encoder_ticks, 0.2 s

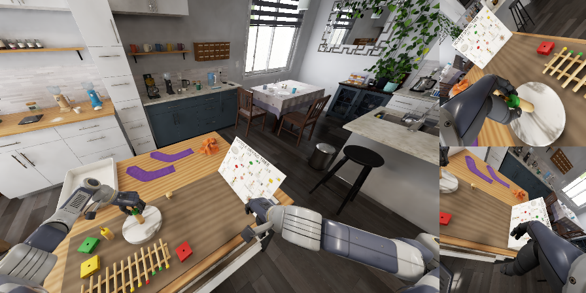R joints 58 66 -99 136 35 -83 60, 365 -122 1191, 0 0 -100, 97 26 0, 70, tips 15 5 125, 24 90 126, 6 89 125, -10 40 66, -22 39 60. L joints 58 60 -76 36 99 -79 -105, 499 415 1012, 0 1 -100, -28 96 0, 25, tips 17 -26 124, 24 -67 125, 6 -66 126, -10 -43 56, -22 -42 51. Torso joints 832. Base. Head 0 37. Camera 121 0 1707, 79 0 -61, 0 -100 0
2713,2794,927,3592,2441,1102,2733,70,15,5,125,24,90,126,6,89,125,-10,40,66,-22,39,60,2703,2730,1180,2453,3172,1144,858,25,17,-26,124,24,-67,125,6,-66,126,-10,-43,56,-22,-42,51,832,0,0,2048,2048,2472

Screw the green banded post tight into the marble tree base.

2714,2794,925,3595,2440,1101,2734,70,15,5,125,24,90,125,6,88,125,-10,40,66,-21,39,60,2839,2674,1143,2651,3106,1304,1144,31,16,-23,124,23,-70,125,6,-70,126,-10,-43,56,-21,-41,51,832,0,0,2048,2049,2472
